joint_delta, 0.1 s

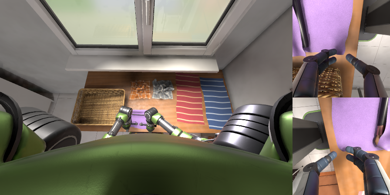R joints -46 -14 86 28 -98 46, 192 -32 48, 2 0 -100, 100 -4 2, 22, tips 0 -20 146, 12 19 147, -12 19 147. L joints -22 -21 91 10 -107 16, 208 150 46, 2 0 -100, -99 11 -2, 22, tips 0 20 145, 12 -19 146, -12 -19 146. Torso joints 798. Base. Head 0 69. Camera 87 0 1027, 36 0 -93, 0 -100 0

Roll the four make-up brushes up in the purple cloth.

R500503493500500496499t500500500i500500500m500500500 L502504492500499497501t500500501i500499500m500500500 B500500500
